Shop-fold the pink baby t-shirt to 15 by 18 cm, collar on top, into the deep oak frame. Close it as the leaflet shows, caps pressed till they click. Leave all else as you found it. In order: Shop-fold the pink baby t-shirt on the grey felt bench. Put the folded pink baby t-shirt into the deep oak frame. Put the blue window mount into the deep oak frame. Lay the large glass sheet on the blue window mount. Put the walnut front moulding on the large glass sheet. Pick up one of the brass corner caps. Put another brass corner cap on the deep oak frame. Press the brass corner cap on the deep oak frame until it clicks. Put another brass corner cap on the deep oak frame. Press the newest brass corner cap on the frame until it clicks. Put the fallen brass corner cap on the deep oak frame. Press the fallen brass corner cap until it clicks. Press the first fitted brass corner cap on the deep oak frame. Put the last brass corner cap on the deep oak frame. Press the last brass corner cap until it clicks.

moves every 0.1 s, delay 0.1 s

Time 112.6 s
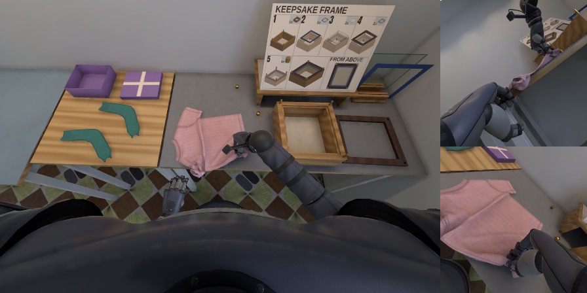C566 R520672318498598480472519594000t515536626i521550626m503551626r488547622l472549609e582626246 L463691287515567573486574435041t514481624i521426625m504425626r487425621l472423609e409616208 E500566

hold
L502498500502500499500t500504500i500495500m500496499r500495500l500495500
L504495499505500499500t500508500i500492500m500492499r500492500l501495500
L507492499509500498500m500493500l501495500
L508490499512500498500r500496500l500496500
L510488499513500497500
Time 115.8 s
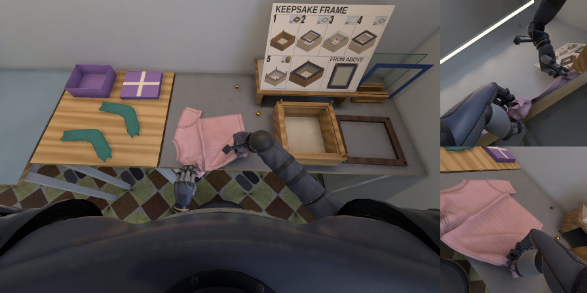C566 R520672318498598480472519594000t515536626i521550626m503551626r488547622l472549609e582626246 L474679299519531593494595469031t515478624i521431625m504432625r487432621l472430609e421626222 E500566

Lt500496500i500504500m500505500r500505500l500505500
Lt500496500i500504500m500505500r500505500l500505500
Lt500496500i500505500m500505500r500505500l500505500
Lt500496500i500505500m500505500r500505500l500505500
Lt500496500i500505500m500506500r500505500l500505500
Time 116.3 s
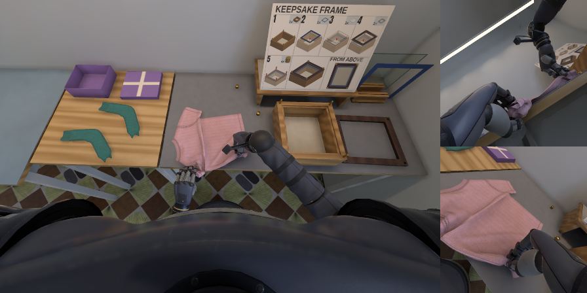C566 R520672318498598480472519594000t515536626i521550626m503551626r488547622l472549609e582626246 L474679299519531593494595470019t515472624i521438625m504440626r487440622l472438609e421626222 E500566

Lt500496500i500505500m500506500r500505500l500505500
Lt500495500i500505500m500506500r500505500l500505500
Lt500495500i500506500m500506499r500505500l501505500
Lt500495500i500506500m500507499r500505500l501506500
Lt500494500i500507500m501508499r500505500l500506500
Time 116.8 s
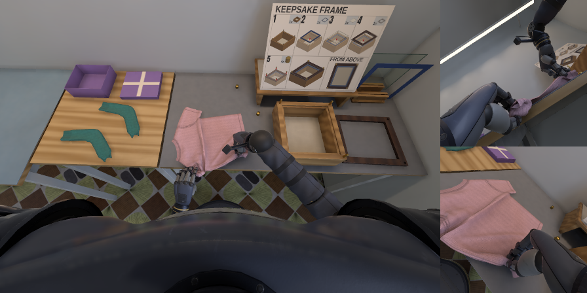C566 R520672318498598480472519594000t515536626i521550626m503551626r488547622l472549609e582626246 L474679299519531593494595470007t515467625i521444626m503445627r487448622l472446609e421626222 E500566

Lt500494500i500508499m501503499r500505500l500504500
Lt500492500i500508498m501502498
Lt501491498i499508498m500507497
Lt502479492i498514495m501511495
Lt503468486i497520492m501515494
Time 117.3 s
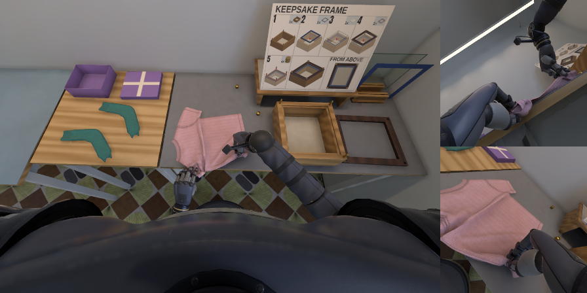C566 R520672318498598480472519594000t515536626i521550626m503551626r488547622l472549609e582626246 L474679299519531593494595470004t515465626i521447626m503446627r487453622l472451609e421626222 E500566

Lt504464483i498522490m501516493
hold
hold
hold
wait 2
L499501501494500501500i498522490
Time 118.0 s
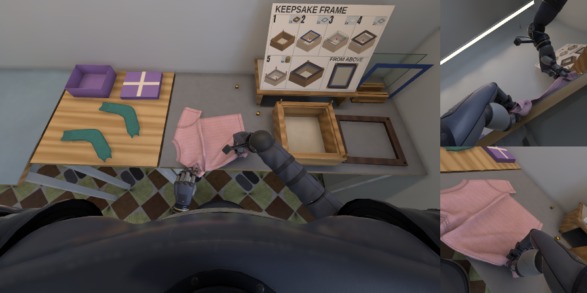C566 R520672318498598480472519594000t515536626i521550626m503551626r488547622l472549609e582626246 L474679299519531593494595470001t514464625i521448626m501448627r487453622l472451609e421626222 E500566

L499500500489500502500
L498500499487500502500
L498500499487500503500
L499500498487500503500
L499500498486500503500
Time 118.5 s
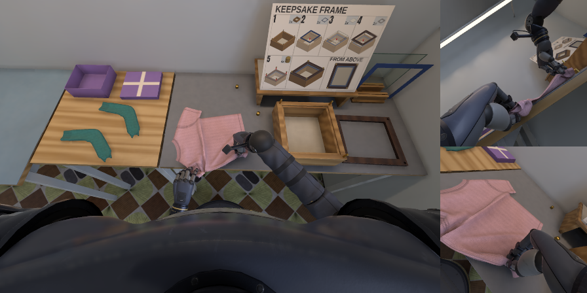C566 R520672318498598480472519594000t515536626i521550626m503551626r488547622l472549609e582626246 L474678298518546587491589455001t514464625i522449626m501448627r487453622l472451609e415622217 E500566

L499500497486500503500e492490483
L499499497487500502500
L499500496487500502500
L500500496487500503500
L500501496491500502500
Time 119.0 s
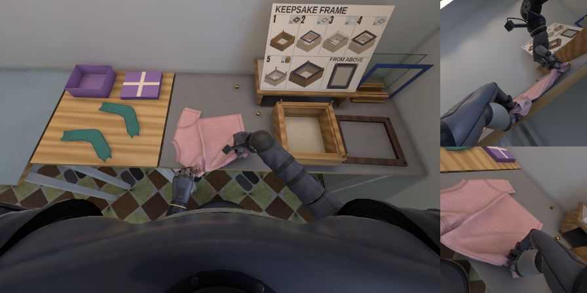C566 R520672318498598480472519594000t515536626i521550626m503551626r488547622l472549609e582626246 L473678298515565575487576437000t514463625i522448626m501448628r487453622l472451609e410617209 E500566

hold
hold
hold
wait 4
L500502496493500501500
L500501496488500502500
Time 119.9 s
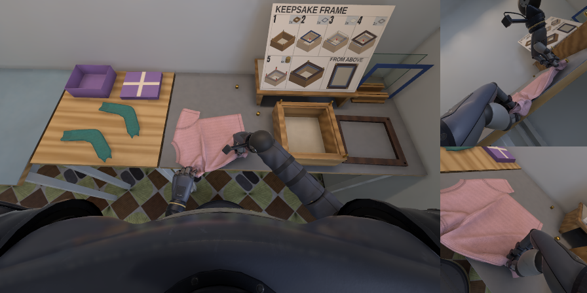C567 R520672318498598479472519594000t515536626i521550626m503551626r488547622l472549609e582626246 L473678297514570570486571432000t514462625i522448626m501449628r487453622l472451609e410616207 E500566

L501500496487500502500
L501500496487500503500
L500500496487500503500
L500499496487500502500
L500499496487500502500
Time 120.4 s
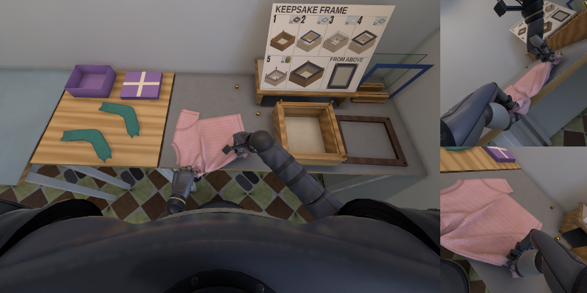C567 R520672318498598479472519594000t515536626i521550626m503551626r488547622l472549609e582626246 L473678296510584553483554418000t514461624i522448626m501449627r487453622l472451609e415614198 E500566

L500499496487500502500
L500499496487500503500
L500500495487501503500
L500501494491501502500
hold
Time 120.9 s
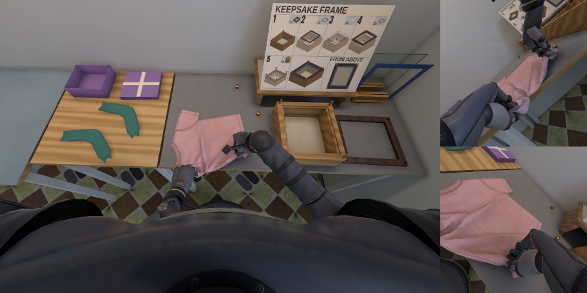C567 R520672318498598479472519594000t515536626i521550626m503551626r488547622l472549609e582626245 L473677295507594534481534408000t514460624i523448626m501449627r487453622l472451609e414615200 E500566

hold
hold
hold
L500501494496500500500
L500501492493500501500
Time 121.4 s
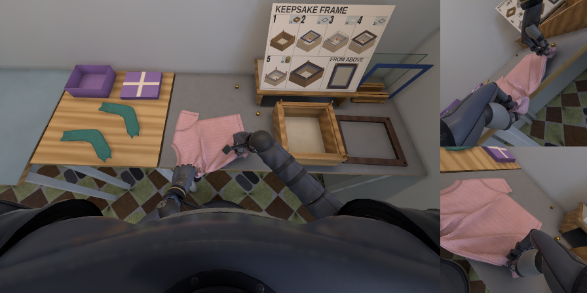C567 R520672318498598479472519594000t515536626i521550626m503551626r488547622l472549609e582626245 L473678295506595531480532407000t514460624i523448626m501449627r487453622l472451609e412615201 E500566

L500501491491500502500
L500501489490500502500
L500500490491500502500
L501501490492500501500t505473486
L501500492494500501500
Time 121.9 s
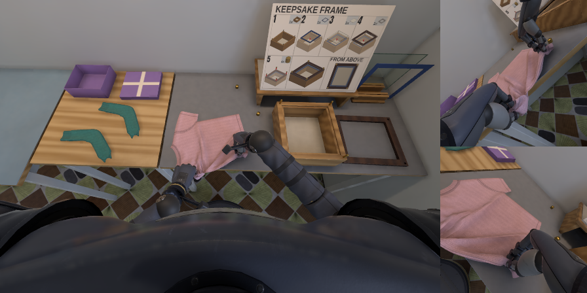C567 R520672318498598479472519594000t515536626i521550626m503551626r488547622l472549609e582626245 L473678293504598519480519404000t513457623i523446627m501449627r487453622l472451609e409616206 E500566

L500500492
hold
hold
hold
L500501490
L500501487
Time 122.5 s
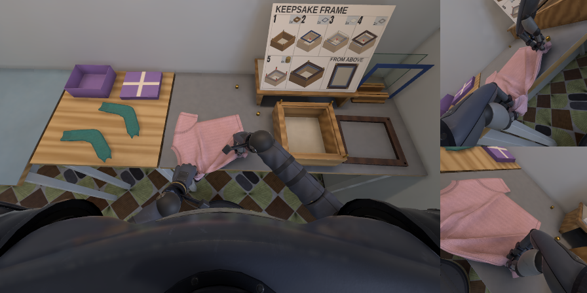C567 R520672318498598479472519594000t515536626i521550626m503551626r488547622l472549609e582626245 L473678292503599514480515403000t513456623i523446627m501448628r487453622l472451609e408616208 E500566

L500500486
L500500489
L500500492
hold
hold
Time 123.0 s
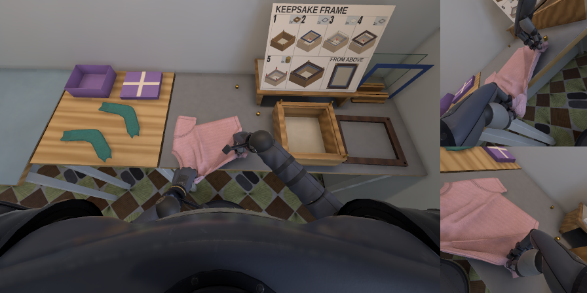C567 R520672318498598479472519594000t515536626i521550626m503551626r488547622l472549609e582626245 L473678289503599514480514403000t511453622i523446627m502451626r487453622l472451609e408615205 E500566

hold
L500500494
hold
L500500494497500500500
L501500494493500501500
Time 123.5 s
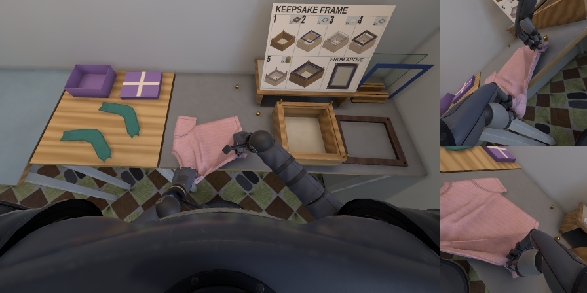C567 R520672318498598479472519594000t515536626i521550626m503551626r488547622l472549609e582626245 L473678289503599514480514403000t511453622i523446627m502451626r487453622l472451609e408615205 E500566

L502500495490500502500
L502500494489500502500
L502500494488500502500
L502501494488500502500
L503501493488500502500
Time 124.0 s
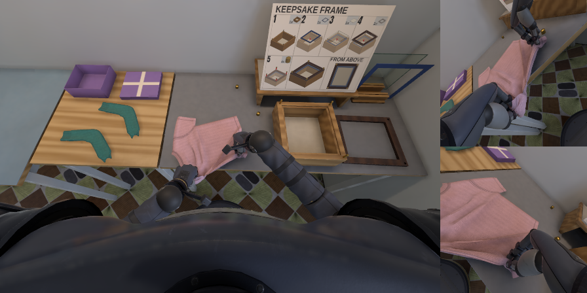C567 R520673318498598479472519594000t515536626i521550626m503551626r488547622l472549609e582626245 L473678289499600497480497402000t511453622i523446627m502451627r487453622l472451609e408618212 E500566

L503501493488501502500
L502501493488501502500
L502501493488500502500
L502501492490500502500
hold
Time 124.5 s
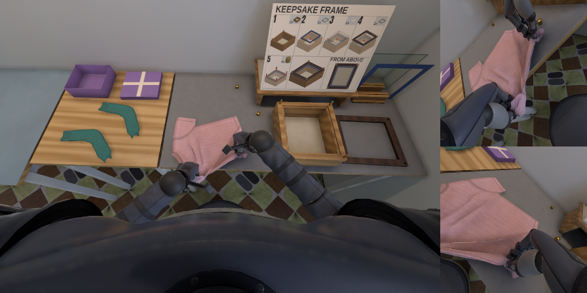C567 R520673318498598479472519594000t515536626i521550626m503551626r488547622l472549609e582626245 L474678288496597478481478404000t510453621i523446627m501451627r487453622l472451609e411621220 E500566

hold
hold
hold
L502501490495500501500
L502502488492500501500
L501502487490501502500
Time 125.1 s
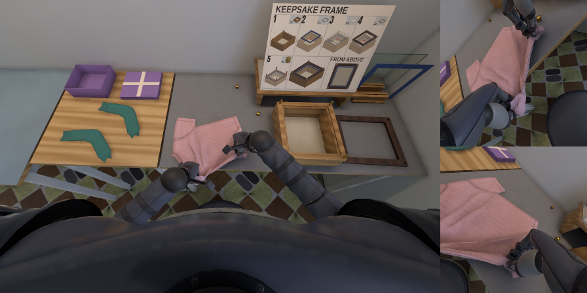C567 R520673318498598479472519594000t515536626i521550626m503551626r488547622l472549609e582626245 L474678288494596473481472406000t510452621i523446627m501450627r487453622l472451609e413622222 E500566

L501502486490501502500
L502501486t508479489
hold
hold
hold
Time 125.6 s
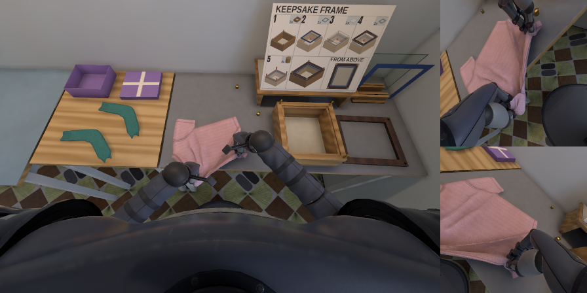C567 R520673318498598479472519594000t515536626i521550626m503551626r488547622l472549609e582626245 L474678286492593465482464408000t510451621i524446627m501449627r487453622l472451609e414624225 E500566

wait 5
L501502487
L501502484
L502501482
L502501482
hold
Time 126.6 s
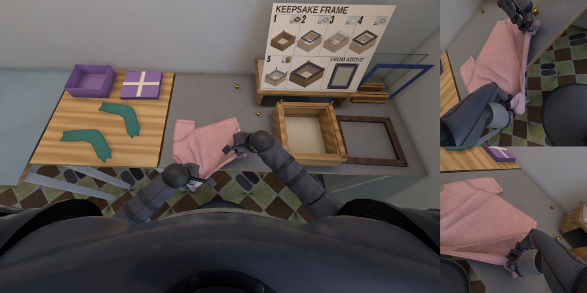C567 R520673318498598479472519594000t515536626i521550626m503551626r488547622l472549609e582626245 L474678284492593464481463409000t511451621i524446627m501449627r487453622l472451609e414623223 E500566

Lt508479489
hold
hold
hold
hold
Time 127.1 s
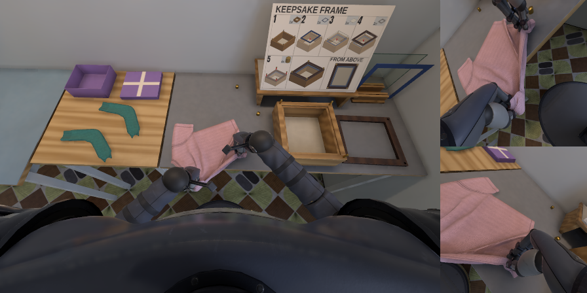C567 R520673318498598479472519594000t515536626i521550626m503551626r488547622l472549609e582626245 L474678282492593464481463409000t510451621i524447627m501449627r487453622l472451609e414623222 E500566

L500500498
hold
hold
hold
hold
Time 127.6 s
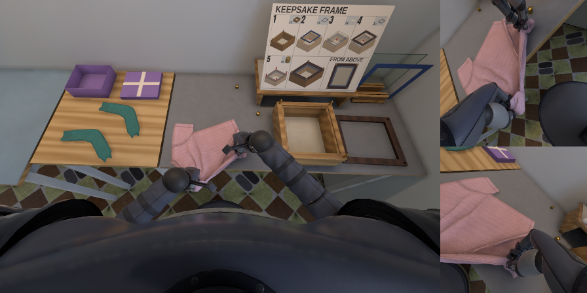C566 R520672318498598480472519594000t515536626i521550626m503551626r488547622l472549609e582626246 L474678282492593464481463409000t510451621i524447627m501449627r487453622l472451609e414623223 E500566

hold
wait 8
L499498500502500499500
L499497499505500499500
L499496499508500498500
L500495499511500498500
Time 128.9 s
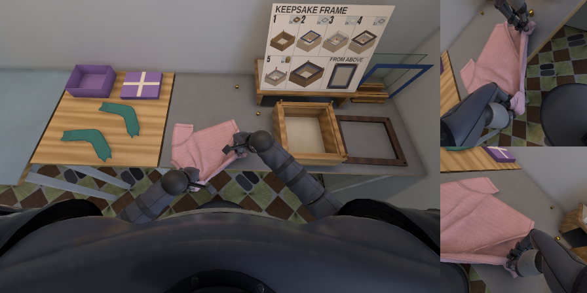C567 R520672318498598479472519594000t515536626i521550626m503551626r488547622l472549609e582626246 L474678282493595468481468407000t510451621i523447627m501449627r487453622l472451609e413622221 E500566

L499494499513500498500
L499494499514500497500
L499494500515500497500
L499494500515500497500
L499494499515500497500e491488482
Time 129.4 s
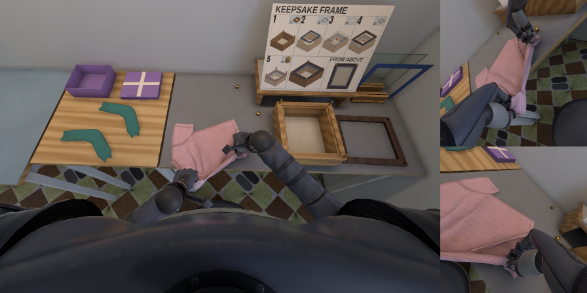C566 R520672318498598479472519594000t515536626i521550626m503551626r488547622l472549609e582626246 L474675283498600493480492402000t510451621i523447627m501449627r487453622l472451609e408617212 E500566

L499494499515500496500
L499494499515500496500
L498494500514500497500
L499494500514500497500
L499495500515500497500
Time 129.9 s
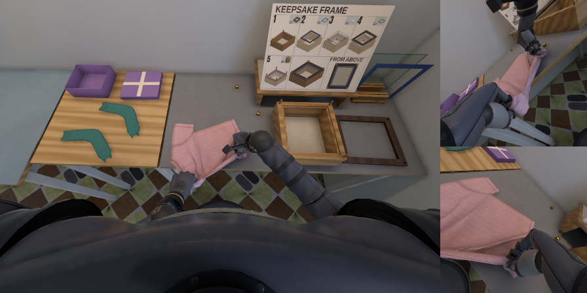C566 R520672318498598480472519594000t515536626i521550626m503551626r488547622l472549609e582626246 L473671284504598519480520404000t510451621i523447627m501449627r487453622l472451609e406611202 E500566

L499495499515500497500
L498495499515499497500
L498495500515499497500e516491478
L499496499515500497500
L499496500515500497500
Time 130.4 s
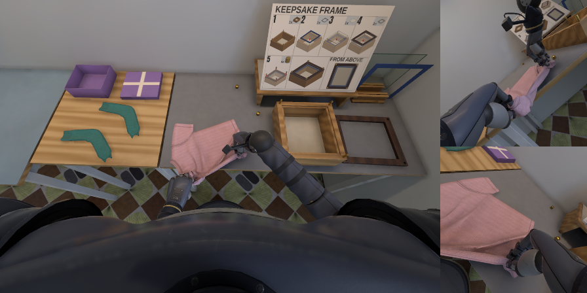C566 R520672318498598480472519594000t515536626i521550626m503551626r488547622l472549609e582626246 L473668285509589545483546413000t510451621i523447626m501449627r487453622l472451609e412606189 E500566

L499495500515500497500
L499494501515500497500
L499495501515500497500
L499495500515500497500
L499495500514501497500
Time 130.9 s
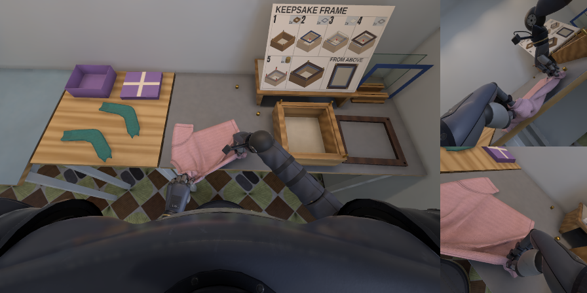C566 R520672318498598479472519594000t515536626i521550626m503551626r488547622l472549609e582626246 L473665286513573568485569429000t510451621i523448626m501449627r487453622l472451609e407607193 E500566

L499496500512501497500
L499497501510500497500
L500498501507500498500
L500499500504500499500
hold
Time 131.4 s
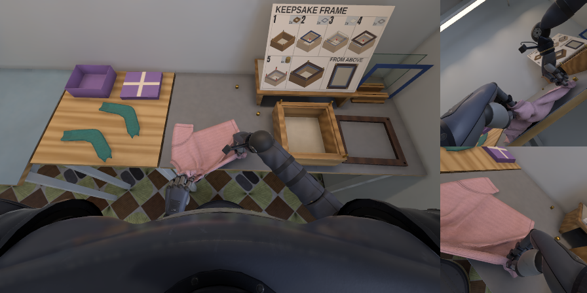C566 R520672318498598480472519594000t515536626i521550626m503551626r488547622l472549609e582626246 L473663286517558580488581443000t510451621i523448626m501449627r487453622l472451609e405610200 E500566

hold
hold
hold
hold
L500499499
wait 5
R500500499501500500500 L499503500499500500500
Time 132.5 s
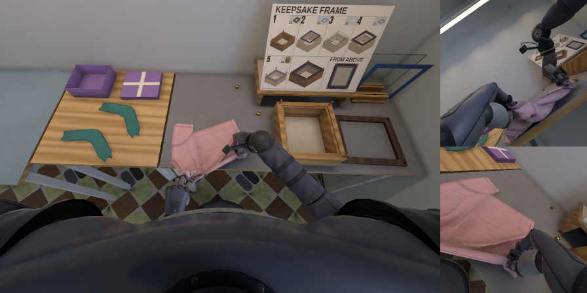C566 R520672318498598480472519594000t515536626i521550626m503551626r488547622l472549609e582626246 L473663286517558580489582444000t510451621i523448626m501449627r487453622l472451609e405610200 E500566

R501501498503500500500 L499506500497500501500
R501502497504500499500 L498510499495500501500
R501502496505500499500 L497513498494500501500e502499496
R501502495506500500500 L497515498493500502500e502500496
R501502495507500500500 L497516499492500502500e502500497
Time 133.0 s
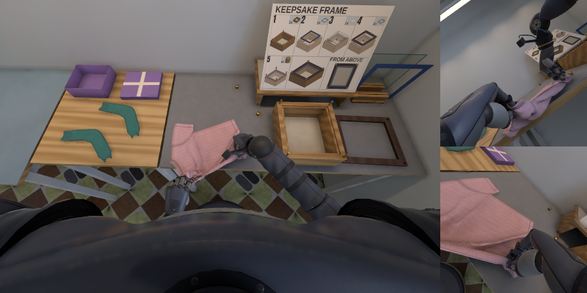C566 R520673317499599486472513595000t515536626i521550626m503551626r488547622l472549609e583626243 L472668286515564575487577437000t510451621i523448626m501449627r487453622l472451609e406610199 E500566

R501503495507500499500 L496517499491500502500e502500498
R501503495506500499500 L497517498492500501500e502500498
R501502495505500499500 L497515498493500501500e502500498
R501501496505500499500 L497511499494500501500
R500501498504500500500 L498508499496501501500
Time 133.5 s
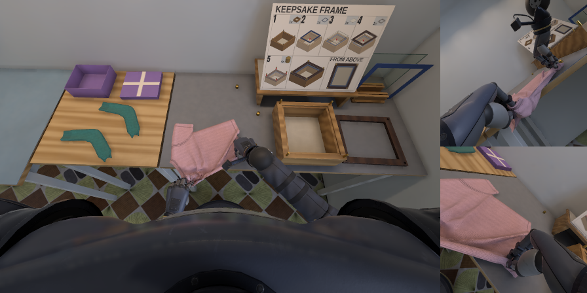C566 R520674315500600497472503596000t515536626i521550626m503551626r488547622l472549609e585626236 L470677285514574566485567427000t510451621i523448626m501449627r487453622l472451609e407610198 E500566

R500501499502500500500 L499505500497500501500
R501501499
hold
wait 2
Rt504532485i498484492m502492495r500502500l500502500 Lt508483491i496518492m504510494r500497500l499498500
Rt502515493i500500499m501503498r500507500l499507501 Lt506501499i498501499m502498498r500490501l497490501
